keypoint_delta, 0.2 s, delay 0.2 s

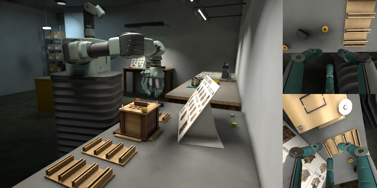R 76 215 975, -1 100 0, -19 0 98, 44, tips 0 -30 147, 26 15 147, -26 15 147. L 59 241 1204, 0 100 0, 5 0 -100, 44, tips 0 30 147, 26 -15 147, -26 -15 147. Base. Camera 387, 0 22 98, 100 -1 0

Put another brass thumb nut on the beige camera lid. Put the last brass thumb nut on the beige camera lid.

R526554625505500506502500496t500500500i500500500m500500500 L542537624501500505500500496t500500500i500500500m500500500 B500500500
